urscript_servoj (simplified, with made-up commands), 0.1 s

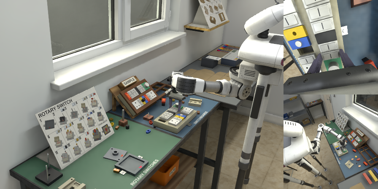R joints -59 103 99 128 85 75 27, 621 -24 58, 0 0 -100, 100 -8 0, 54. Torso joints 665. Base. Camera -41 1643 971, 43 -80 -42, -87 -49 3
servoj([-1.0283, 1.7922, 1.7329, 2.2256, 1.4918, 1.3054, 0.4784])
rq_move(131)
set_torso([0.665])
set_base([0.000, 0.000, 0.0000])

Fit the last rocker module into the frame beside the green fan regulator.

servoj([-1.0190, 1.7721, 1.7683, 2.2177, 1.5222, 1.2887, 0.4749])
rq_move(154)
set_base([0.000, 0.000, -0.0001])
